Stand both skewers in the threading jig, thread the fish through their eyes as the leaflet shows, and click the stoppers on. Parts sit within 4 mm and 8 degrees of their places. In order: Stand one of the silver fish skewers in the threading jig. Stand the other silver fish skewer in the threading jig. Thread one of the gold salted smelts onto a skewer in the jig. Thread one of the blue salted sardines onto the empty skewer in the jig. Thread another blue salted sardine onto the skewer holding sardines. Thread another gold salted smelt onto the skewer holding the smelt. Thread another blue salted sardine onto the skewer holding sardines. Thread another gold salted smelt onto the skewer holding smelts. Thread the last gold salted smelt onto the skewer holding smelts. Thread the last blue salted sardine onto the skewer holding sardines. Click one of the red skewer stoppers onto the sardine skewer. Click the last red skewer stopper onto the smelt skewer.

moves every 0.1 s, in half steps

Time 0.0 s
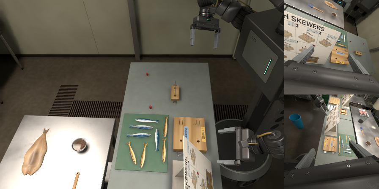C550 R555677462487564425407466488110e543651569 L556716356430564531519475595110e658688309

hold
R500496500 L500496500
R500484500e500484500 L500484500e500484500
R500468500e500468500 L500468500e500468500
R502452501e500454500 L500452500e500454500
R502444501e503448499 L502444501e497452501
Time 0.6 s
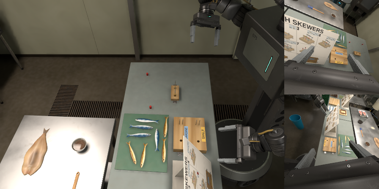C550 R555673461487564425407466488110e543646569 L556712356430564531519475595110e658683309

R502446501e503450499 L502444501e497452501
R500452500e500454500 L500452500e498456499
R500454500e500456500 L500456500e500456500
R498456499e500456500 L500456500e500456500
R500458500e500458500 L500458500e500456500
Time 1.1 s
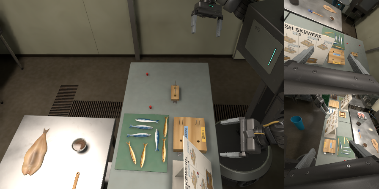C550 R555659462487564425407466488110e543634568 L556698356430564530519475595110e657672309

R502458501e500458500 L502458501e500458500
R502458501e500458500 L500458500e500458500
R500462500e498460499 L502462501e500458500
R500472500e497466501 L500474500e504462500
Re497480501 L500486500
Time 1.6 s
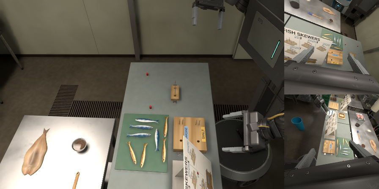C550 R555650462487564425407466488110e543624568 L556689356430564530519475595110e658661309

hold
hold
hold
hold
hold
B504500503
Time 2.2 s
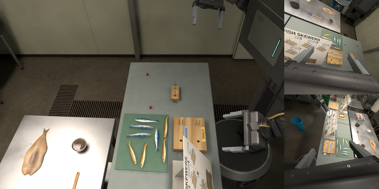C550 R555650462487564425407466488110e543624569 L556689356430564531519475595110e658660309

B516500511
B531501523
R487504494 B544501533
B554502539
R488504490 L490506493 B560502542
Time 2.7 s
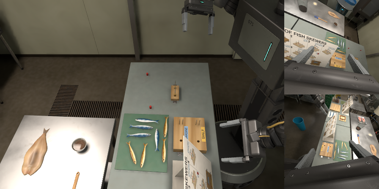C550 R541650449493564424408466480110e519624554 L550689344427564524510475596110e656660305

B560502543
B554502538
B543501532
B531501523
B515500511
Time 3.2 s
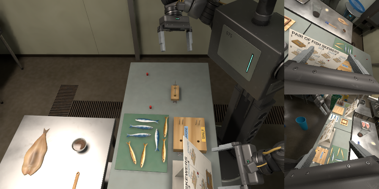C550 R519650425503565424411467468110e486624528 L542689323425564515498475597110e653660299

R508496510
hold
hold
L499500502
hold
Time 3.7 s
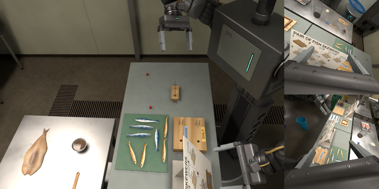C550 R520650426503564423412466468110e484624527 L543688323424564514498475597110e653660298

hold
hold
hold
R495516504500500500460
R482538503503500499460
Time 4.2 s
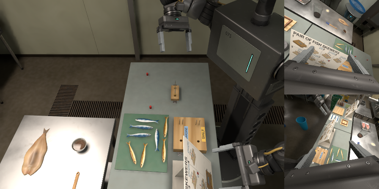C550 R519651425503564424411466468110e484624527 L543689323425564515498475597110e652660298

R464568501506500499460
R455588504508498498460
R455604511509498497460
R460606517509498497464
R467608522508500498500
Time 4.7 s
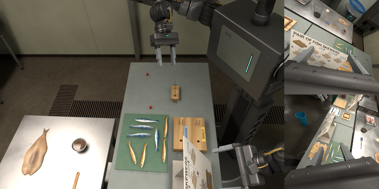C550 R510672427506569428411470465045e479640530 L543689322425564515498475597110e653660298

R474608526508500498500e494570527
R480608527509500497500e498568529
R484610532509498497500e504564534
R490610538510498495500e508564536
R495606542509500497500e511564535
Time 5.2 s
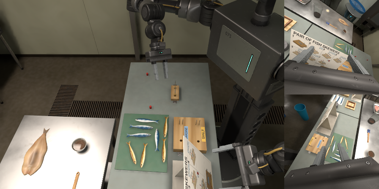C550 R505698434509574433411476462038e479657537 L543689322425564515498475597110e653660298

R503604547509500497500e513564535
R508604550512500496500e516560539
R513602554512498496500e519552536
R519600555512498496500
R524594558510498495500
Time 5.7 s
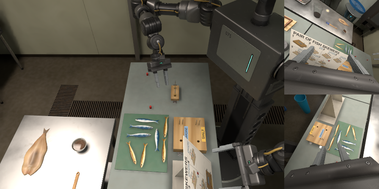C550 R507724446512580441411483459038e483671546 L543689323425564515498475597110e653660298

R530594564512500493500
R535590568513498494500
R538586570513498494500
R542582572513498494500
R546576573513498494500
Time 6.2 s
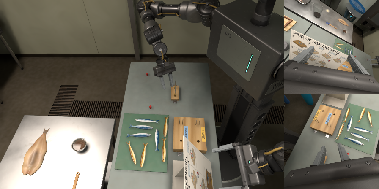C550 R516746462517584449410492457038e492681557 L543689323425564515498475597110e652660298

R552572574513498494500
R553564572513498494500
R545550560510498495500
R531534541507498497500
R516518522
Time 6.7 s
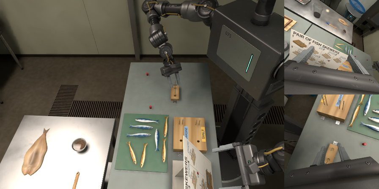C550 R527760478521588457411499455038e500686566 L543689323425564515498475597110e652660298

R506506509503500499500
hold
hold
hold
hold
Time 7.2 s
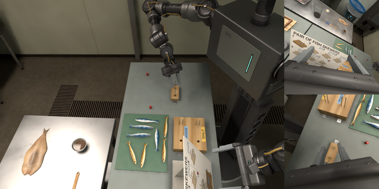C550 R527761479521588458411500455038e500686566 L543689323425564515498475597110e652660298

R500520500e499504497
R499542497
R499566497
R499576497
R499568502
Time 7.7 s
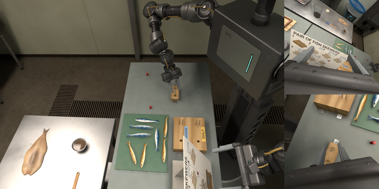C550 R527774478522588459411500454038e501691565 L543689323425564515498475597110e653660298

R499550502
R500528500
R500514500
R500504500
hold
hold
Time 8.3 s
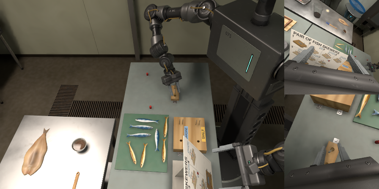C550 R527779478521588458411500454038e502695565 L543689323425564515498475597110e653660298

R500500500500500500462
hold
hold
hold
hold
hold
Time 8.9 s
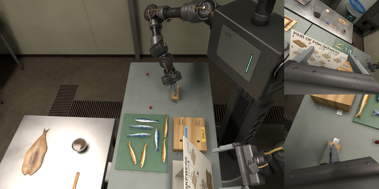C550 R527779478521588458411500454002e502695565 L543689323425564515498475597110e653660298

hold
hold
R500478500
R495456492
R483442463
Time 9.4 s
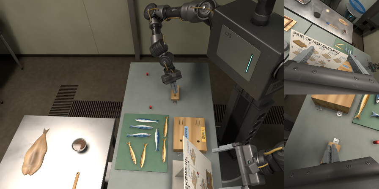C550 R527775478521588458411500455002e502693565 L543689323425564515498475597110e652660298

R471448431
R465468403
R466486387500500500500e440520390
R479498382e448524378
R490498379e455524374
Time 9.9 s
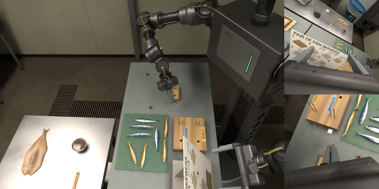C550 R520768455522588458411500454002e488696543 L542689322425564514497475597110e652660298

R503498381e466526371
R510498378e475524369
R513498377e483518368
R514498378e491514373
R516498382e499510380
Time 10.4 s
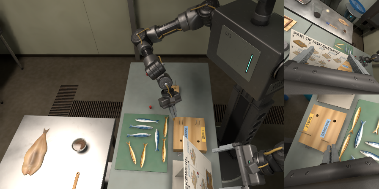C550 R521768426522588458411500454002e482701511 L543689323425564514497475597110e652660298

R518498388e506508387
R514498409e509504408
R509498434e509500434
R504500464e504498467
hold
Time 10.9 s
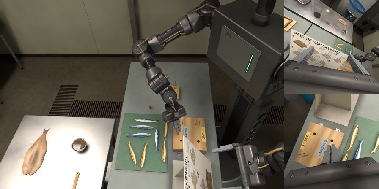C550 R524768405521588458411500454002e484702490 L543689322425564515498475597110e652660298

hold
hold
hold
hold
hold
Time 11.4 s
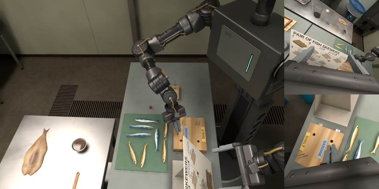C550 R524768405521588458411500455002e484702490 L543689323425564515498475597110e653660298

hold
hold
R509504487
R517510470
R522514462
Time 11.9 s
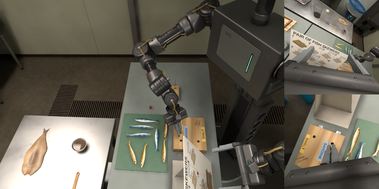C550 R526769402521588458411500454002e485702487 L543689323425564514498475597110e653660298

R521514464
R512512477
R505510492
R499510502
R499512502
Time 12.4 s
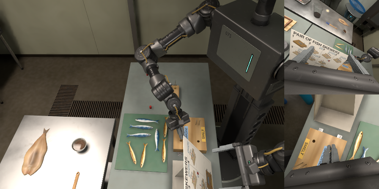C550 R528772398521588458411500455002e487705483 L543689323425564515498475597110e653660298

hold
hold
hold
hold
hold
R500512500
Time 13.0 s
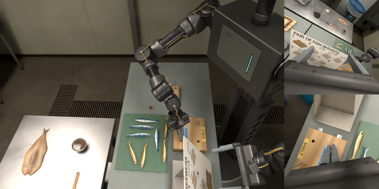C550 R528773398521588458411500455002e488705483 L543689323425564515498475597110e653660298

R500526500
R502534501
R500530500
R499518502
hold
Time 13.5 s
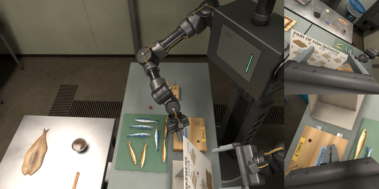C550 R528779398521588458411500454002e489709483 L543689323425564515498475597110e653660298

hold
hold
R500500500500500500524
hold
hold
hold
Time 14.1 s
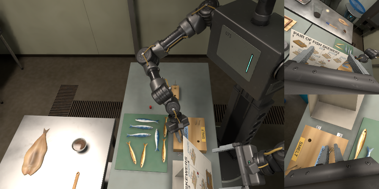C550 R528779398521588458411500455024e489709484 L543689323425564515498475597110e653660298

hold
hold
R502496501
R501478503
R499458509500500500512
R495444537
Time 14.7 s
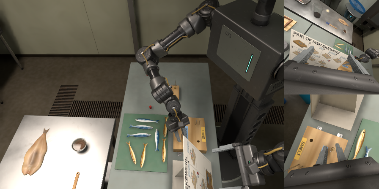C550 R528777398521588458411500455026e488707484 L543689323425564515498475597110e653660298

R489444572
R485462600
R484478613
R485490623
R484492621
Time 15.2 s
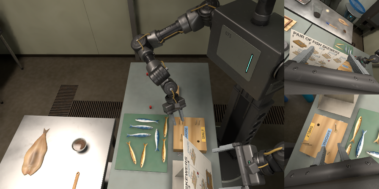C550 R525767421521588458411499455038e483702505 L543689323425564515498475597110e653660298

R485492619
R485492619
R489492621
R490492622
R497492619
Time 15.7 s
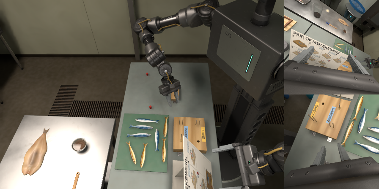C550 R522764450521588458411499455038e486696537 L543689323425564515498475597110e653660298

R500492621
R510490618
R517490618
R522492617
R527492610
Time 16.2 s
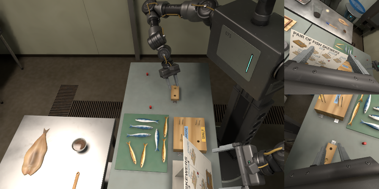C550 R525762480521588458411500455038e501685568 L543689323425564515498475597110e653660298

R524494589
R519496562
R510498533
hold
hold
